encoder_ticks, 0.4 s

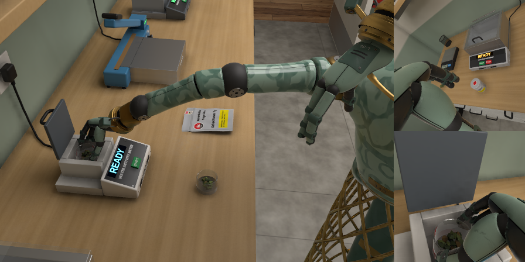R joints 99 30 -22 36 -10 -16 85, 536 -536 75, 59 0 -81, 0 -100 0, 31, tips 13 9 104, 13 68 106, 5 38 53. L joints 150 -2 88 64 112 97 -113, 347 -46 386, 0 0 -100, -100 0 0, 81, tips 13 10 103, 18 -89 104, 3 -89 105. Torso joints 741. Camera 755 163 720, -48 -59 -65, -78 63 1
3178,2391,1797,2458,1935,1862,3020,31,13,9,104,13,68,106,5,38,53,3755,2026,3050,2780,3321,3155,767,81,13,10,103,18,-89,104,3,-89,105,741

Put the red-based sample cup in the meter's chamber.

3167,2393,1800,2449,1937,1862,3021,16,14,18,103,13,59,105,5,38,53,3754,2024,3050,2778,3320,3155,766,81,13,10,103,18,-89,104,3,-89,105,740
